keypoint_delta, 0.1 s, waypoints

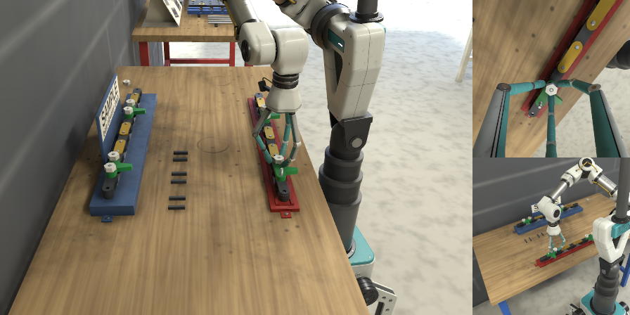R 123 601 954, 0 100 0, 100 0 9, 29, tips 0 -21 199, 18 11 200, -18 10 200. Base. Camera 666, 1 53 85, 100 -3 0

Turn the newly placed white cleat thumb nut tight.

R500500500523501457477501542t500499500i500500500m500500500 B500500500
